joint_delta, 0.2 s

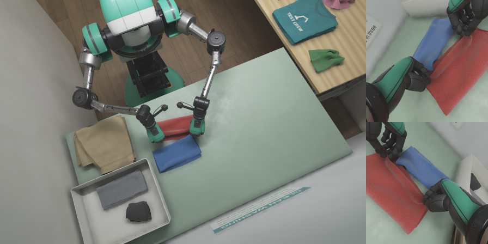R joints 93 34 -72 92 59 -80 50, 624 -84 44, -14 3 -99, 99 10 -13, 0, tips 19 48 122, 19 61 127, 3 53 124, -13 50 122, -27 52 109. L joints 110 33 -94 75 90 -60 13, 663 95 43, -15 3 -99, -85 51 14, 1, tips 16 -45 122, 18 -62 125, 3 -59 125, -13 -55 122, -27 -56 109. Torso joints 136. Base. Camera 934 -54 1206, -27 9 -96, 39 92 -2

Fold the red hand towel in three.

R493490500468503513481500t500524486i501475490m501493497r500500500l500500500 L488478501463502503483499t504475487i501520492m501508496r500500500l500500500 B500500500
